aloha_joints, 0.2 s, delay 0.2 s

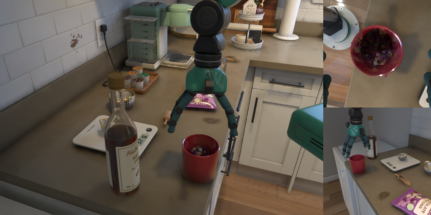R joints -55 29 122 16 31 -21, 256 350 1050, -13 8 -99, 47 88 1, 126, tips 19 -74 147, 18 74 147, -18 74 147, -18 -74 147. Torso joints 927. Camera -212 669 1419, 79 -36 -49, -41 -91 0
[-0.968, 0.498, 2.121, 0.288, 0.547, -0.365, 1.00, 0.019, -0.074, 0.147, 0.018, 0.074, 0.147, -0.018, 0.074, 0.147, -0.018, -0.074, 0.147, 0.927]

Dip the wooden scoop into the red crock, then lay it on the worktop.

[-0.967, 0.494, 2.130, 0.279, 0.527, -0.236, 0.85, 0.019, -0.062, 0.147, 0.018, 0.062, 0.147, -0.018, 0.062, 0.147, -0.018, -0.062, 0.147, 0.927]
